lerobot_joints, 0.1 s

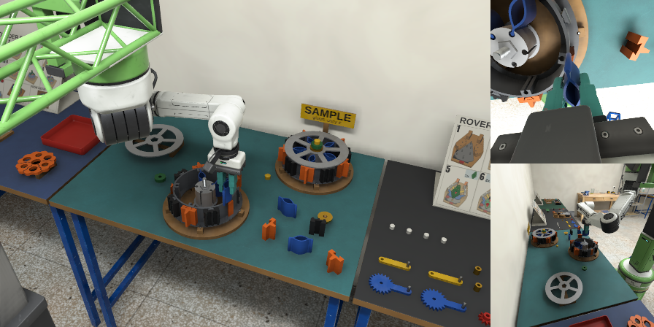R joints -47 67 103 129 -64 -95 -89, 593 -108 155, 0 0 -100, 9 -100 0, 22. Torso joints 538. Base. Camera -287 -543 984, 73 32 -60, 40 -92 0
{"j1.pos": -47.1, "j2.pos": 66.8, "j3.pos": 102.9, "j4.pos": 129.5, "j5.pos": -63.9, "j6.pos": -95.2, "j7.pos": -88.6, "grip.pos": 23, "t1.pos": 537.8, "forward.pos": 0.0, "left.pos": 0.0, "turn_left.pos": 0.0}

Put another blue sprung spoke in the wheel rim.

{"j1.pos": -59.5, "j2.pos": 70.9, "j3.pos": 107.5, "j4.pos": 133.5, "j5.pos": -64.1, "j6.pos": -90.9, "j7.pos": -79.6, "grip.pos": 11, "t1.pos": 537.9, "forward.pos": 0.0, "left.pos": 0.0, "turn_left.pos": 0.0}
